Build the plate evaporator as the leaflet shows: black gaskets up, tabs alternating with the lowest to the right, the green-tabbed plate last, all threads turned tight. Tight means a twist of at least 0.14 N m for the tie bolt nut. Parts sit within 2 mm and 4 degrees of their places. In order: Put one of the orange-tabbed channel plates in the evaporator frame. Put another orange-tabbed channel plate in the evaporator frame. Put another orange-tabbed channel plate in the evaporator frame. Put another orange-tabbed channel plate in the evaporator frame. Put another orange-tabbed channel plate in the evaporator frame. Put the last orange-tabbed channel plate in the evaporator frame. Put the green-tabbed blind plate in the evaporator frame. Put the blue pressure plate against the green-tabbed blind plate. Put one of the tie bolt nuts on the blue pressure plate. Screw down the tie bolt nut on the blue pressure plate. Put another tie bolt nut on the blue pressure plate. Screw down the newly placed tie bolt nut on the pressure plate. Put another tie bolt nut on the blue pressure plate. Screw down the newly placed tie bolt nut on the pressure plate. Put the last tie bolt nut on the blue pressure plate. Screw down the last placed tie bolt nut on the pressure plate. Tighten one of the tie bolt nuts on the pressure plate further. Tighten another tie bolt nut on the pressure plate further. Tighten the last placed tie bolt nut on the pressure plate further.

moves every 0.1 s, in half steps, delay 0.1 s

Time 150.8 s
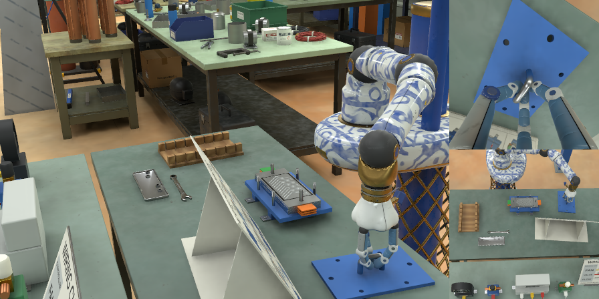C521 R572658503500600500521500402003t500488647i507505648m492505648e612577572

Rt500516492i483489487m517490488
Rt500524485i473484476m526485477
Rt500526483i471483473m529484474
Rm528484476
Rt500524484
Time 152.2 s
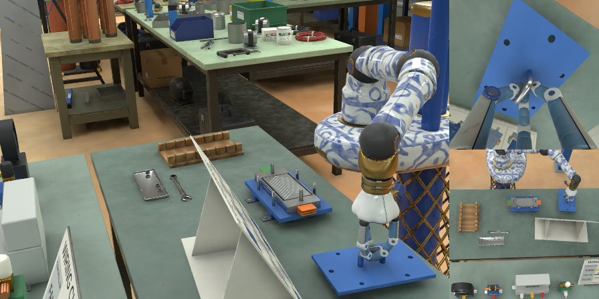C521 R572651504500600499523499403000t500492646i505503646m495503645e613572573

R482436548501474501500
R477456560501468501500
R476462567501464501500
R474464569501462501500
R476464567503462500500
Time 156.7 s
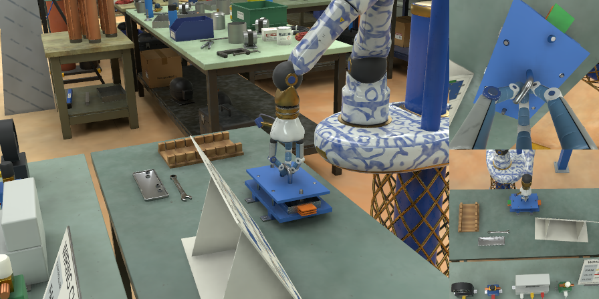C521 R539643588500600501595499532000t500492646i505503646m495503645e596524604

R501500501
R500500500
R500498500501500501500
R500498503
R501500501
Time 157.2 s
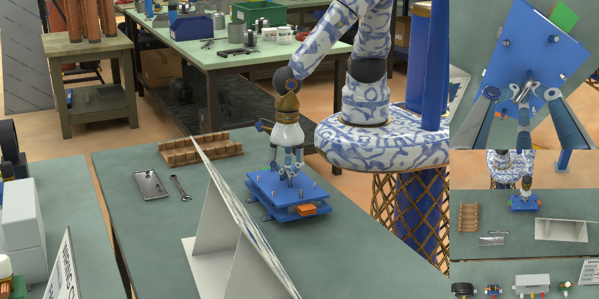C521 R539646588500600501595500532000t500492646i505503646m495503645e595526602

hold
R501488501
hold
hold
hold
hold
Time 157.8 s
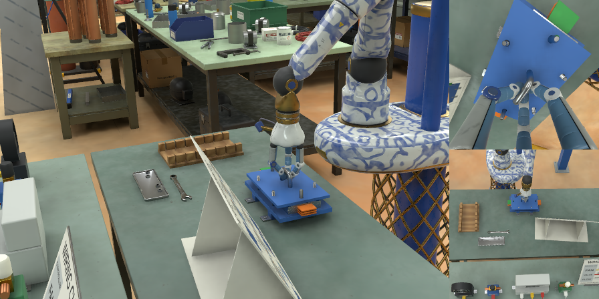C521 R539646588500600501595500532000t500492646i505503646m495502645e595526602

hold
R500500503t500522485i473484476m526485477
Rt500512492i484491486m516492487
Rt500493499i505503498m496503498
Rt500485500i518511501m482511501
R500496500t500481501i519511502m482511502
Rt500483502m484509503
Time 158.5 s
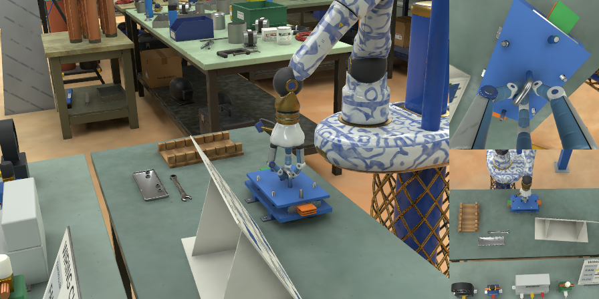C521 R539646588500600501595500532015t500483645i513508645m487507644e595526602

Rt500492501
hold
R501496501m499501500
R501484501
R500472500
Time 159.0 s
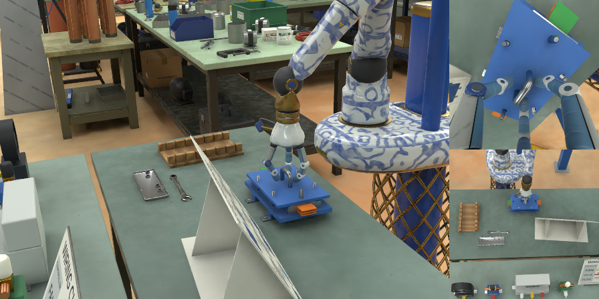C521 R539645588500600501595500532040t500471646i524514647m476514647e595526602

R500466500
R500464500
R501462501
R500464500
R500478500
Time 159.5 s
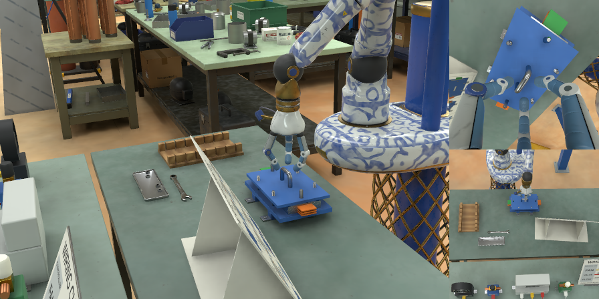C521 R539636588500600501595500532041t500471646i524514647m476514646e599521608

hold
hold
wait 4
R501500499
hold
hold
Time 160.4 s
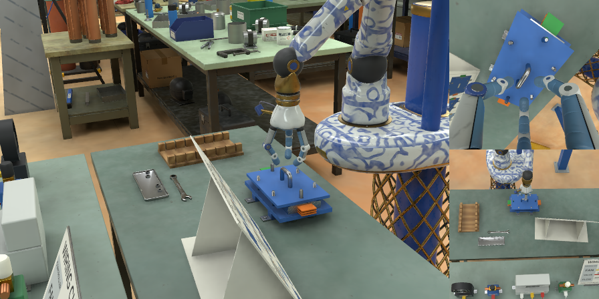C521 R539634588500600501595500532041t500471646i524514647m476514646e600521608

hold
B500499500
B500491500
B500478499
B500464499
B500455499
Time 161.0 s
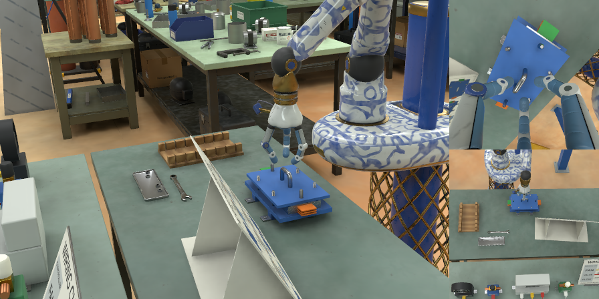C521 R537634594500600501595500532041t500471646i524514647m476514646e598521612

B500451499
B500453498
B500460498
B500470499
B500485500
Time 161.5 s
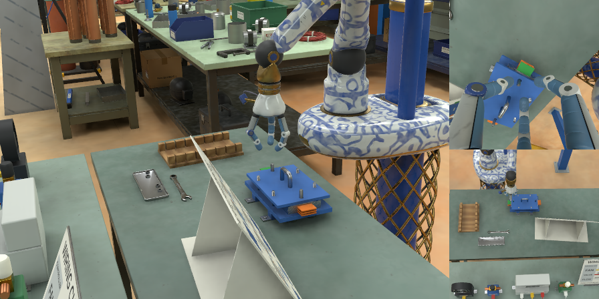C521 R529634618500600501595500531041t500471646i524514647m476514646e589521637

R501500499500500500500
R502500496
hold
hold
hold
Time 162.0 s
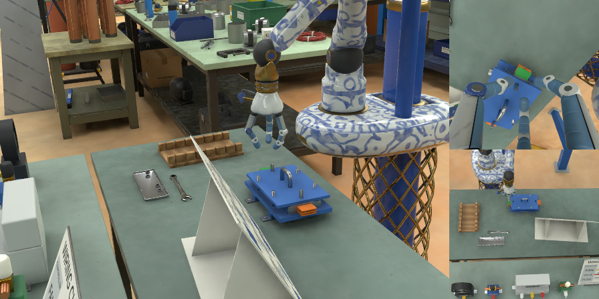C521 R528634618500600501595500531041t500471646i524514647m476514646e589521638

hold
Rt500495502i505503502m495503502
Rt500479505i518511504m482510505
Rt500460504i534520503m468519504
Rt500454499i537521499m464521499
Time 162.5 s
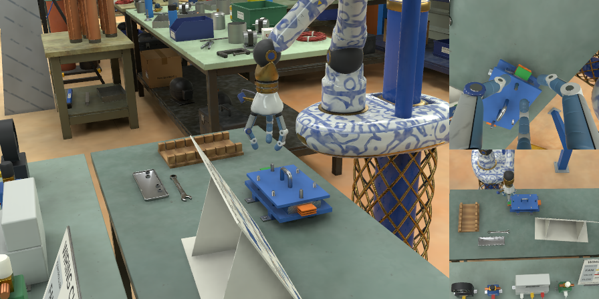C521 R528634618500600501595500531077t500452651i540523651m461523651e589521638

Rt500469496i531518495m468518495
Rt500482495i518510495
Rt500492497
Rm497502499
hold
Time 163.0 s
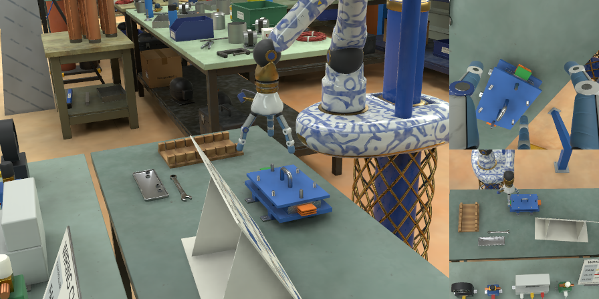C521 R528634618500600501595500531142t500418647i570540646m429540647e589521638

R499500501t500504500i498499500m502499500
R484502504500504500500t500513500i493496500m507496500
R467506506500508500500t500513500i489494500m510494500
R456510509500510500500t500511500i490494500m510494500
R450512512500510500500t500507500i490494500m510494500
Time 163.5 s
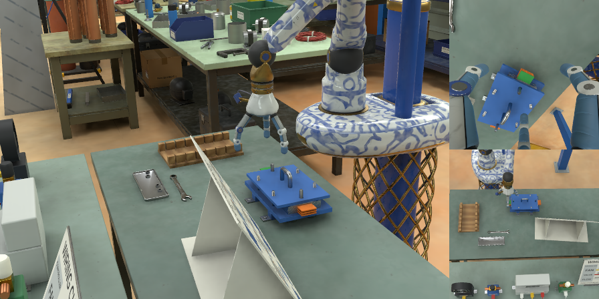C521 R524635619500600501596500528127t500429647i562536647m437536647e587522636

R450510512500510500500t500506500i490494500m510494500
R450510512499512501500t500505500i490494500m510494500
R450510512499512501500t500505500i490494500m510495500
R450510512499512501500t500507500i490494500m510494500
R450510512500510500500t500508500i489494500m510494500
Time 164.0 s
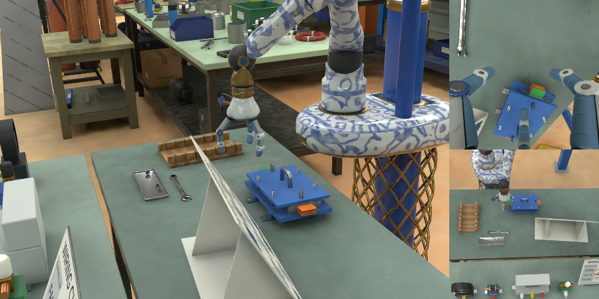C521 R511638622500600501598500518099t500438647i548527647m452528647e577527631

R450510512500510500500t500509500i489494497m510494498
R449510510500512503500t500509500i490494493m510494494
R449512510500512503500t500509500i490494489m510494490
R450512512499510501500t500508500i490494489m511494488
R450510512499510501500t500511494i490495492m510495491
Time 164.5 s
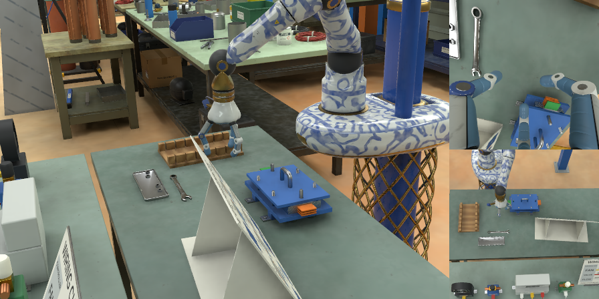C521 R496642625500600501600500507062t500453647i529517636m469517638e565535628

R450508512500512500500t500512490i491495496m509495495
R452510510500512500500t500512488i492495499m509495499
R449512510499512501500t500512491i491494500m510494500
R449510510499512501500t500509495i496497500m505497500
R452510510499510501500t500507498i495497500m505497500
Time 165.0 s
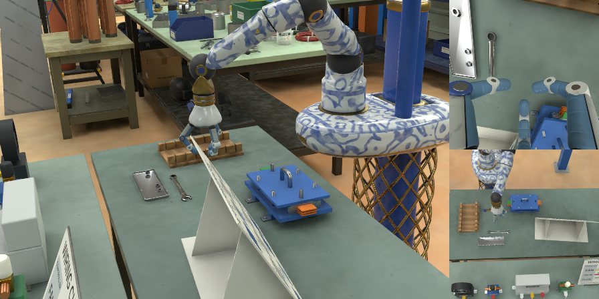C521 R483644627501600500600499496030t500471633i517510633m483510633e554543627

R452510510499510501500t500505499m503498499
R450510512500512503500t500505500
R450510512500512500500t500506500
R450512512500510500500t500506500
R450512512499510501500t500505500
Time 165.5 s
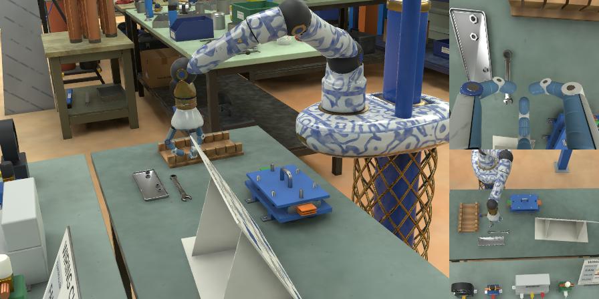C521 R470647630501600501599499486020t500480633i515508633m485508632e544552629

R452510510499512501500t500501499i497499498m503499499
R452510510499512501500t500502500i500501500m500500501
R450510512499512501500m499500500
R452510510499512501500
R452510510500510503500i501500500m499500500
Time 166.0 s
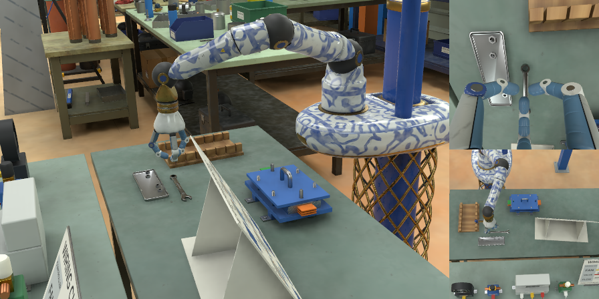C521 R457650633501600500597499475018t500483633i514509633m485508633e533561633

R449512510500510503500
R449512510499512501500
R450510512499512501500
R452512510499510501500
R456518509499510501500
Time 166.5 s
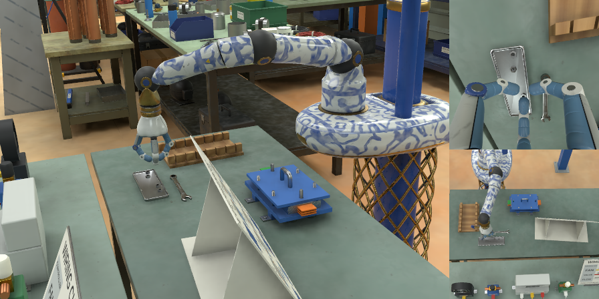C521 R443653635500600500594500466018t500483633i515508632m485508633e523574642

R467528506499508501500
R482532504
R493524501
hold
R500502500
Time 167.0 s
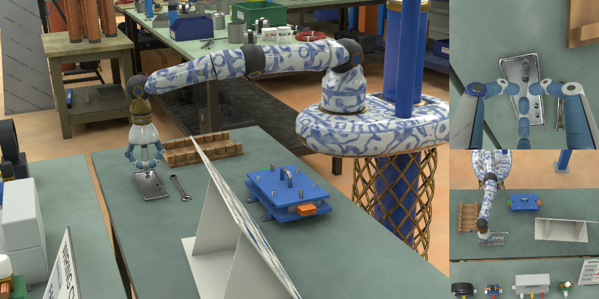C521 R439659636500600500593500462018t500483633i515508632m485508633e518582648

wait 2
R500502503
R501506504
R501510507
R501510504
R500510506
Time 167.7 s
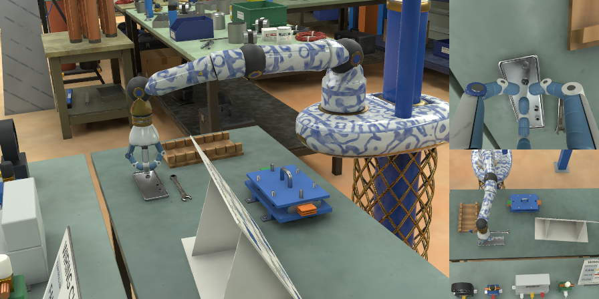C521 R439661637499600500593500462018t500483633i515508632m485508633e518582647

R500510506
R501510507
R501510504
R500508500
R500506500
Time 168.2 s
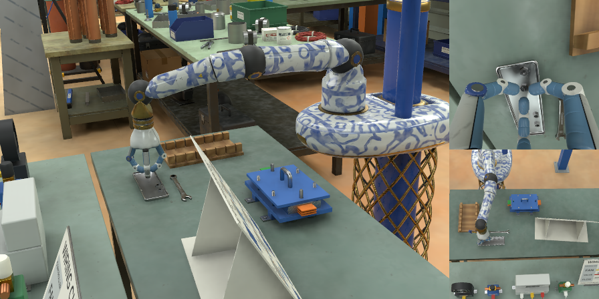C521 R439663638499600500593500462018t500483633i515508632m485508633e518583647

R500506500
R501506499
R500508500
R500508500
R500508500
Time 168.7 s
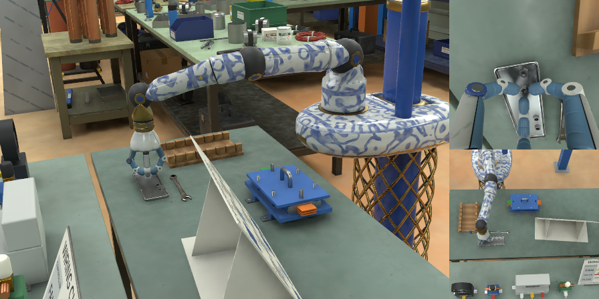C521 R439665638499600500593501462018t500483633i515508632m485508633e518585647

R500508500
R500506500
R500500500
hold
Ri501501502
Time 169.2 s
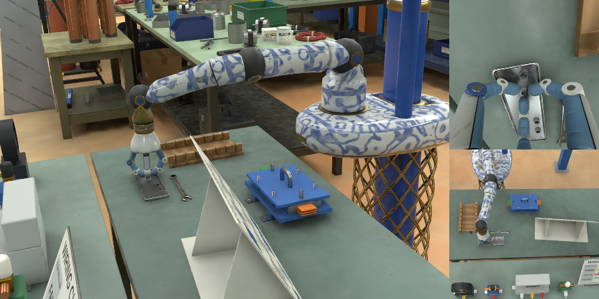C521 R439666638500600500593500462018t500483633i514508632m485508633e518585648

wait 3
Rt500501500i499500501m501500500
R500500503t500505500i496498500m505498500
hold
Rt500505500i495497500m504498500
Rt500505500i496497500m504497500
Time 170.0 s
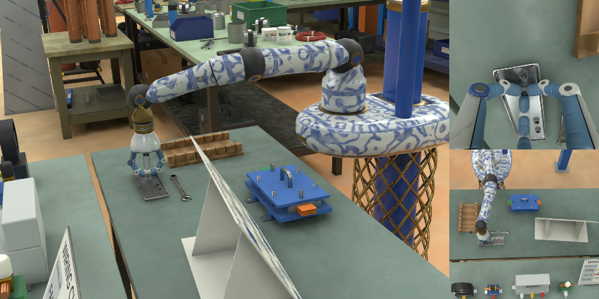C521 R439666639499600500593500462010t500488633i511506633m489507633e518585647

Rt500501499i499499499m501499499
R501502499t500502497i496498496m504497496
Rt500502497m505497496
hold
Rm504498498
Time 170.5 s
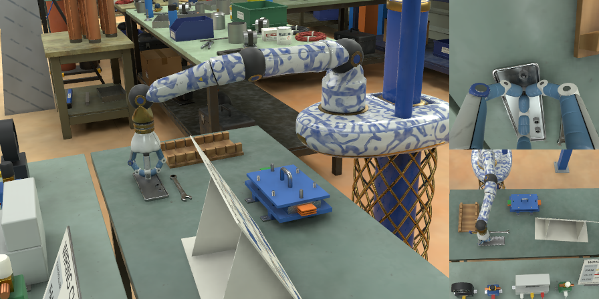C521 R439666638499600500593501462008t500488632i510506632m490506632e518585647

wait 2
R500498500
R500496500500502497500
R500494500
R499494501t500503498i496497497m505498497
R500486500
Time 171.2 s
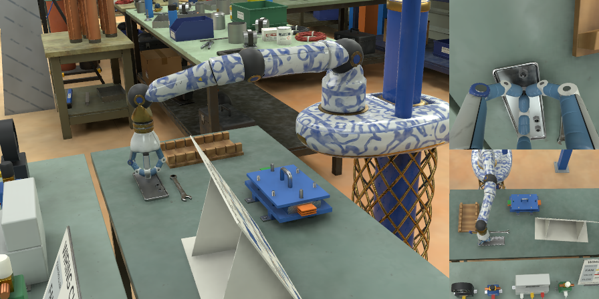C521 R439665638501600500592499462008t500488632i510506632m490506632e518585648

R500478500
R503462500500498500500
R509450497500490500500
R529448487500468500500
R550454474503444500500
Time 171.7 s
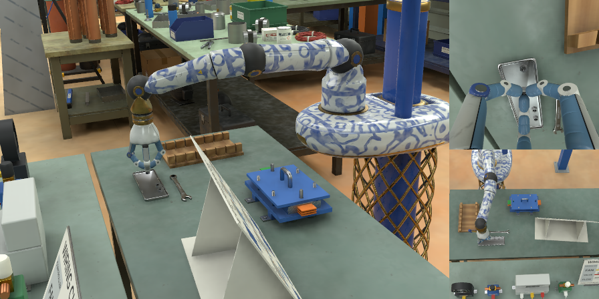C521 R440657638500600500594500467008t500488632i510506632m490506632e521576644

R567458466503426500500
R574460462503416500500
R582468461503412500500
R583474459503412500500
R586480457501412499500
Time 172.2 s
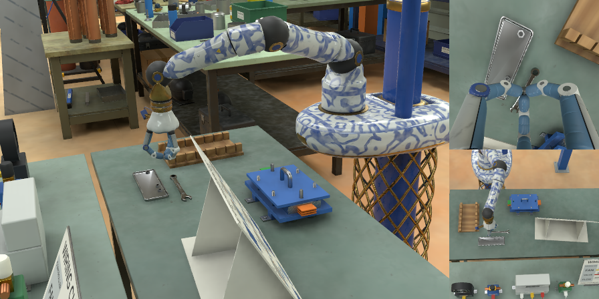C521 R457648630499600500596501528008t500488632i510506632m490506632e534559634

R584484458503414497500
R586486457504412499500
R587488455503412500500e555442503
R587488455501412499500e552444508
R586488457501412499500e557458498
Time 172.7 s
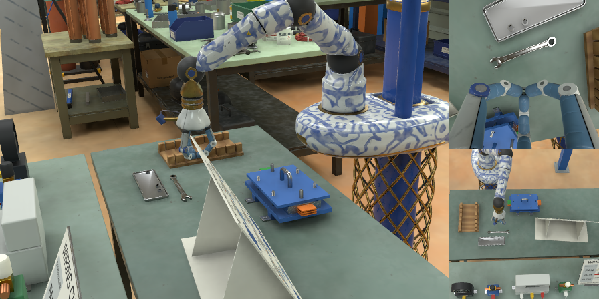C521 R482643617499600500539500592008t500488632i510506632m490506632e553539631

R586488457501412499500e562466490
R587488455501414499500e561470492
R586488457501414499500e562474493
R586488457503414500500e561476497
R586488457503414500500e559478499
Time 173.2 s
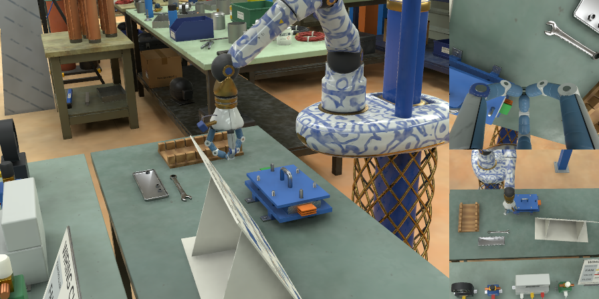C521 R505640606499600500461500592008t500488632i510506632m490506632e570531630

R587488455501412499500e558480500
R586490457500414500500e555482503
R586490457500414500500e556486504
R586490457501414499500e546486508
R586494457501414499500e534484512
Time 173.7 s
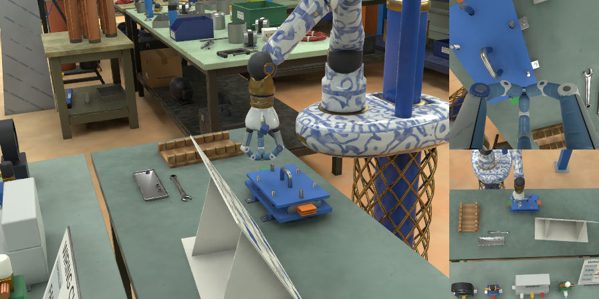C521 R527637595499600500407499536008t500488632i510506632m490506632e585526631

R586500457501412499500
R584508458500414500500
R579514461500420500500
R572518465500428500500
R554520473500444500500
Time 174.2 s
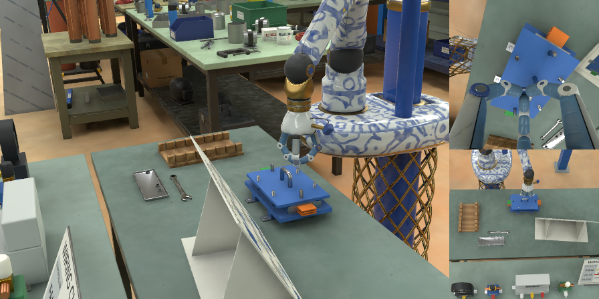C521 R547638585499600499406499467008t500488632i510506632m490506632e590524633

R536520482500462500500
R519524491500480500500
R509524495500492500500
R503516500
hold
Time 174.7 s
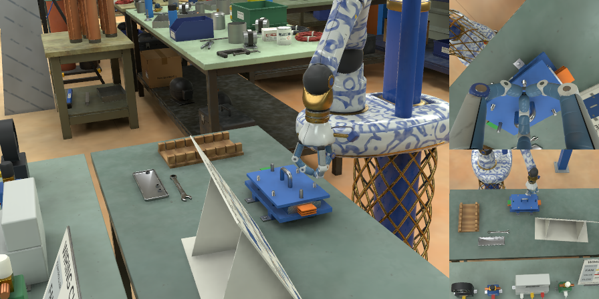C521 R556645581499600500421499439008t500488632i510506632m490506632e591526630

hold
hold
R499500499
R496504498
R496508498
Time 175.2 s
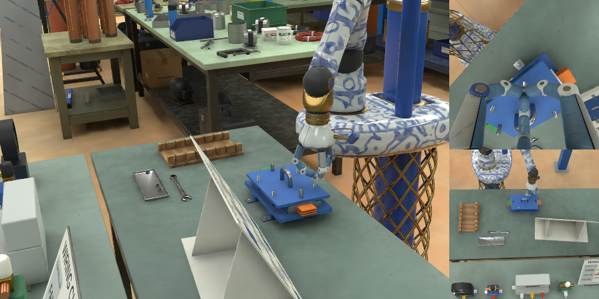C521 R556645581500600500421499439008t500488632i510506632m490506632e590526630

R496510498
R497508500m504497496
R497508500
R499510501
R500510500
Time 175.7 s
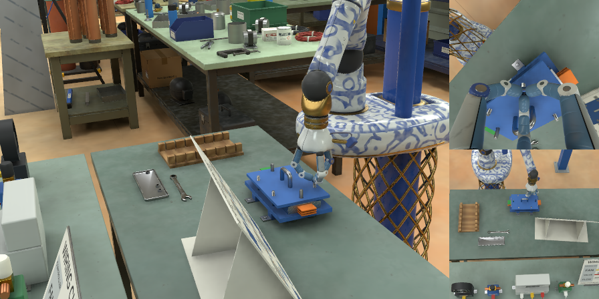C521 R555648581500600500421499439008t500488632i510506632m490506632e589528628

R500510500
R500510500
R500510500
R500508500
R500500500
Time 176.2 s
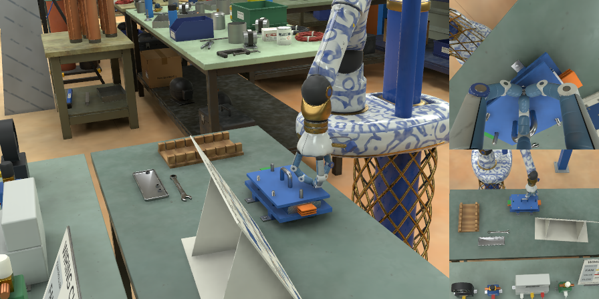C521 R555650581500600500421499439008t500488632i510505632m490506632e589529627

hold
hold
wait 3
R500500500500508500500
R500500500499548499500t500507496i491495494m509495494
R501500499499590499500t500512492i485491488m515491488
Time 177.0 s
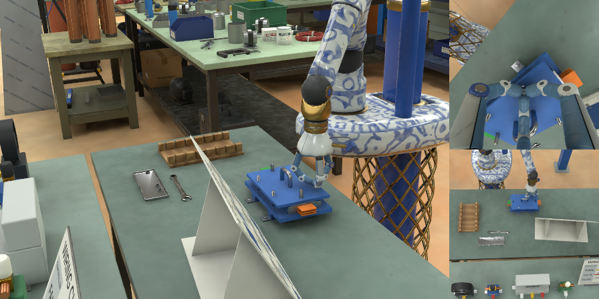C521 R555650581500600499413500451008t500488632i510505632m490506632e590529627

R501500499499612499500t500515489i482489484m518489484
R501500499499618499500i482489483m519489483
R501500499500620497500
R501502499499618499500
R501502499499618499500e544524483
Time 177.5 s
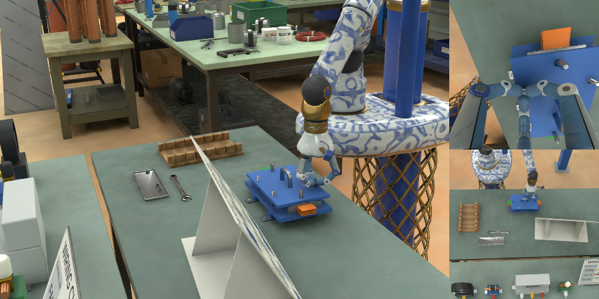C521 R555650581500600500415500552008t500488632i510506632m490506632e599533623

R501502499499618499500
R501502499499618499500
R503502500499620499500
R503502500500620497500
R503502500500620497500
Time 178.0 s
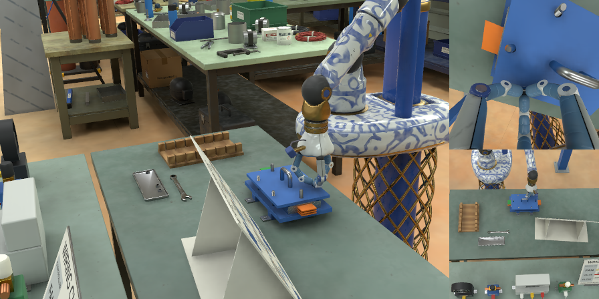C521 R555650581500600500496500600008t500488632i510506632m490506632e607538620

R503502500501620499500e539536482
R503502500500618500500
R504504499499618499500
R503504500499620499500
R503504500500618497500e527536488
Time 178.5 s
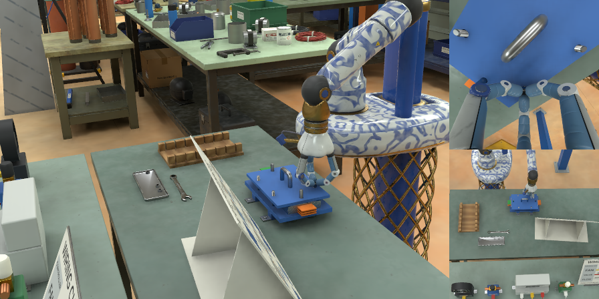C521 R555650581500600500592500540007t500488632i510506632m490506632e617547616

R504504499500620497500
R504504499500618497500
R503504500499618499500
R504504502499618499500e521534491
R504504502500618497500
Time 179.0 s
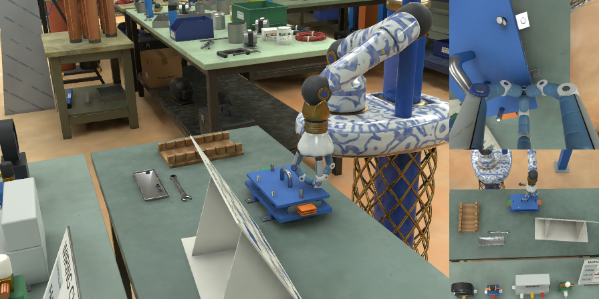C521 R555650581500600499578500437008t500488632i510505632m490506632e623556613

R504504502500620497500
R504504502500612497500t500512492i486491488m515491488
R504504502499570499500t500504497i495497496m505497496e510520496
R506504500499526499500t500499500i501500500m499500500
Rt500498500i501501500m499501500
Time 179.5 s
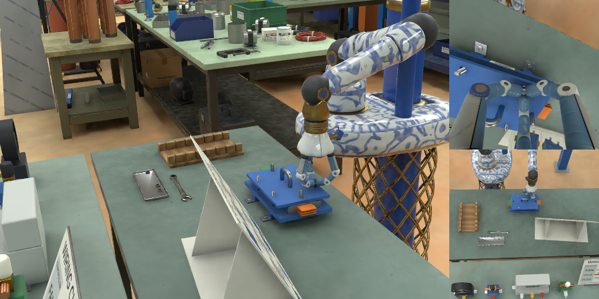C521 R555650581500600499514499401008t500488632i510505632m489506632e625561612

R504504502501500499500t500497500i503501500m499501500
Rt500497500i503502500m498502500
Rt500496500i504502500m498502500
Rt500498500
R499502501500492500500m498502500
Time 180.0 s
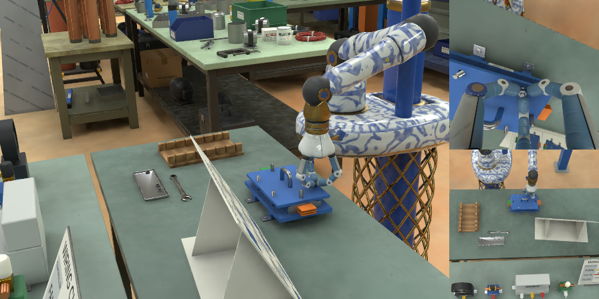C521 R556651581501600500513500401016t500483632i513507632m486507632e626561612

R499500501500452500500
R500500500501408501500
R500500500501386501500e489476505
R500498500500380503500i500501501m500500501
R500498500500380503500
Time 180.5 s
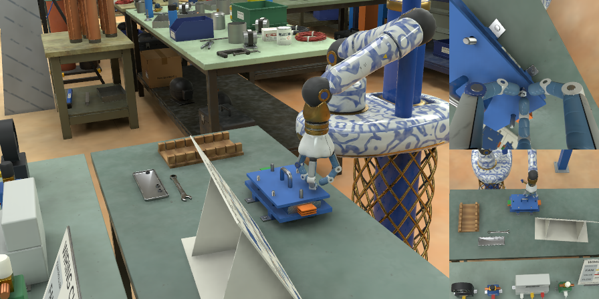C521 R556651581501600500572500430018t500483632i515508632m485509632e623557613

R499498501501382501500e483474508
R500500500501380501500
R500500500501380501500
R500498500501380501500
R500498500501382501500e479472509
